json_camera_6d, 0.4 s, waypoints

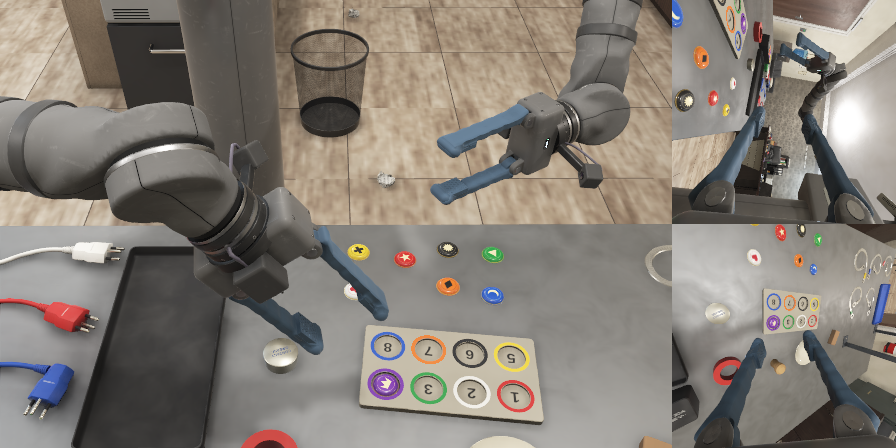R 5 92 649, 54 55 64, 83 -48 -29, 60. L 142 -68 820, -85 36 -38, 0 -72 -70, 60. Camera 1383, 0 -72 -69
{"right": {"position": [0.005, 0.092, 0.649], "rotation": [-0.154, -0.685, 0.712, 0.828, -0.483, -0.285], "gripper": 0.060}, "left": {"position": [0.142, -0.068, 0.820], "rotation": [0.523, 0.594, -0.611, 0.003, -0.718, -0.696], "gripper": 0.060}}

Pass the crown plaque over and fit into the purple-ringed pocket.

{"right": {"position": [0.004, 0.091, 0.647], "rotation": [-0.151, -0.687, 0.710, 0.829, -0.480, -0.288], "gripper": 0.060}, "left": {"position": [0.142, -0.068, 0.820], "rotation": [0.522, 0.595, -0.611, 0.004, -0.718, -0.696], "gripper": 0.060}}
